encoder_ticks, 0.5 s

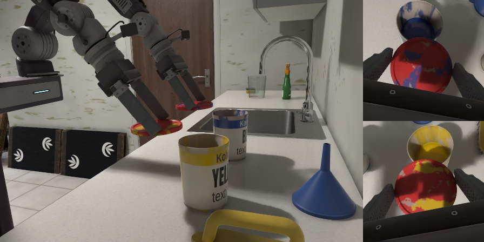R joints -15 41 99 6 3 -6, 595 -40 169, 57 16 -80, 27 -96 0, 107. L joints 3 39 100 1 8 -1, 597 214 170, 54 2 -84, 5 -100 0, 107. Torso joints 800. Camera 849 -575 301, -34 91 -22, 94 34 -4
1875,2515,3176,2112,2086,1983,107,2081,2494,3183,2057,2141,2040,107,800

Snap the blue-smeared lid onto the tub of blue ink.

1901,2667,2871,2060,2201,2032,98,2100,2651,2871,2039,2258,2056,98,800
